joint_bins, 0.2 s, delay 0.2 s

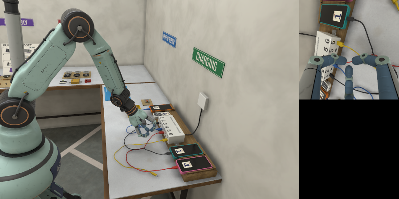R joints -13 28 125 48 -20 156, 510 64 102, 58 -11 -81, -78 22 -59, 15, tips 0 -15 133, 14 8 133, -13 7 132. Torso joints 285. Base. Camera 298 -700 708, 22 86 -46, 97 -23 5

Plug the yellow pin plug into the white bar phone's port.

142 128 138 124 123 142 26 128 128 128 128 128 128 128 128 128 128 128 128 128
